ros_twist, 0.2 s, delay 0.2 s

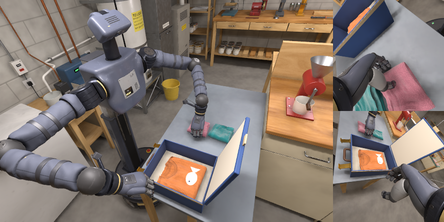R 451 -373 232, 0 0 -100, 54 84 0, 41, tips 15 19 124, 21 75 125, 4 75 125, -13 75 122, -27 77 109. L 431 172 33, -3 30 -95, -9 95 30, 46, tips 15 -16 125, 21 -78 126, 4 -77 126, -13 -78 122, -28 -80 110. Base. Camera 737 -539 854, -46 62 -64, 84 53 -9

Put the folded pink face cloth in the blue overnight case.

right_twist: {linear: {x: 0.000, y: 0.000, z: 0.000}, angular: {x: 0.00, y: 0.00, z: 0.00}}
right_gripper: {position: 0.041}
right_thumb: {thumb_x: 0.000, thumb_y: 0.000, thumb_z: 0.000}
right_index: {index_x: 0.000, index_y: 0.000, index_z: 0.000}
right_middle: {middle_x: 0.000, middle_y: 0.000, middle_z: 0.000}
right_ring: {ring_x: 0.000, ring_y: 0.000, ring_z: 0.000}
right_little: {little_x: 0.000, little_y: 0.000, little_z: 0.000}
left_twist: {linear: {x: -0.002, y: 0.000, z: -0.023}, angular: {x: 0.02, y: 0.01, z: 0.00}}
left_gripper: {position: 0.044}
left_thumb: {thumb_x: 0.000, thumb_y: -0.005, thumb_z: 0.000}
left_index: {index_x: 0.000, index_y: 0.000, index_z: 0.000}
left_middle: {middle_x: 0.000, middle_y: 0.000, middle_z: 0.000}
left_ring: {ring_x: 0.000, ring_y: 0.008, ring_z: 0.000}
left_little: {little_x: 0.000, little_y: 0.005, little_z: 0.000}
cmd_vel: {linear: {x: 0.000, y: 0.000}, angular: {z: 0.00}}
